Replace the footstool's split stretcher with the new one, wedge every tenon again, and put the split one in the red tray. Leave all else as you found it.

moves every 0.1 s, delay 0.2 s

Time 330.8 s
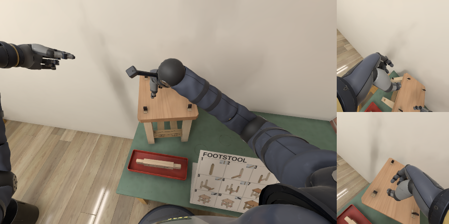C554 R485612359477597501489496599010t515529624i515565626m506544574r490540566l479539559e569601311 L418575370579546541559462429037t515489625i515418625m506457574r490460566l479461559e398596270 E486554

R488513489501503502500
R493508494
hold
R500500500
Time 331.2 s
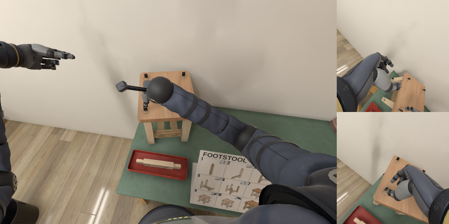C554 R479618354474596504495494600010t515529624i515565626m506544574r490540566l479539559e564607307 L418575370579546541559462429037t515489625i515418625m506457574r490460566l479461559e398596270 E486554

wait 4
R501500499
hold
hold
hold
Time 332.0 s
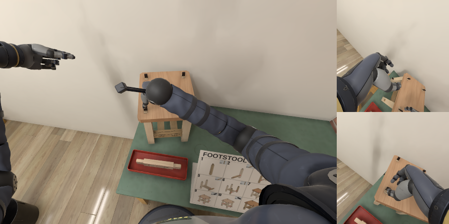C554 R479618354474596504494494600010t515529624i515565626m506544574r490540566l479539559e564607306 L418575370579545541559462429037t515489625i515418625m506457574r490460566l479461559e398596270 E486554

R500507500499501500500e502499500
R500514501
R500515501
R500514500499500500500
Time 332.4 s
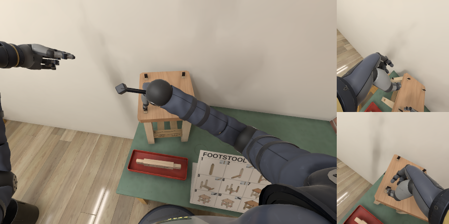C554 R479620354474596504495495600010t515529624i515565626m506544574r490540566l479539559e564607306 L418575370579545541559462429037t515489625i515418625m506457574r490460566l479461559e398596270 E486554

R500512500
R500510500
R500506500
hold
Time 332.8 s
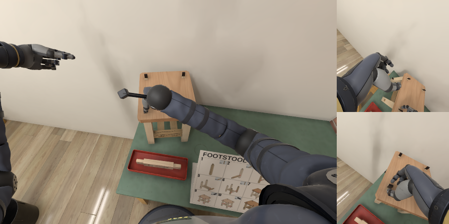C554 R479626354474597503495496600010t515529624i515565626m506544574r490540566l479539559e565609304 L418575370579546541559462429037t515489625i515418625m506457574r490460566l479461559e398596270 E486554

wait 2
Rt500504500i500495500
hold
Rt500504500i500494500
Rt500504500i501494500
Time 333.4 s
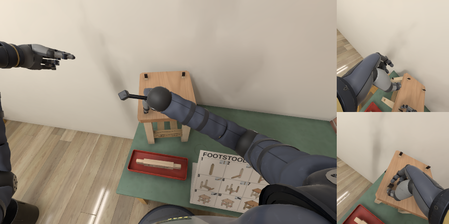C554 R479627354474596503495496600010t515529624i515564626m506544574r490540566l479539559e565609304 L418575370579545541559462429037t515489625i515418625m506457574r490460566l479461559e398596270 E486554

Ri501494500
Rt500503500i501494500
Rt500504500i501494499
Rt500504500i500499499
